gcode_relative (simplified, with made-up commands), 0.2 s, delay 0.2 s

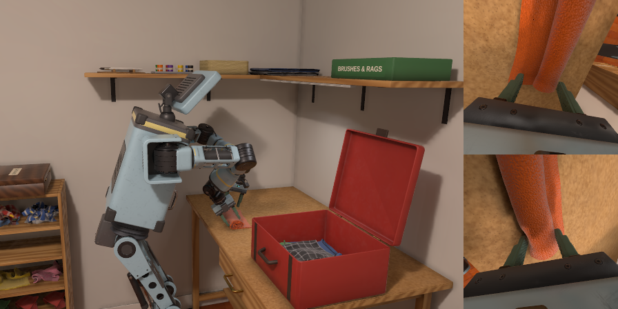R 394 26 34, 52 -1 -85, 85 -1 52, 55. L 441 209 56, -27 0 -96, -96 1 27, 68. Base. Camera -142 -1782 767, 27 94 -21, 96 -28 2

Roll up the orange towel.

T2 G91 G1 X-5.7 Y-2.2 Z0.0 A-0.1 B-5.4 C0.0 S73.6
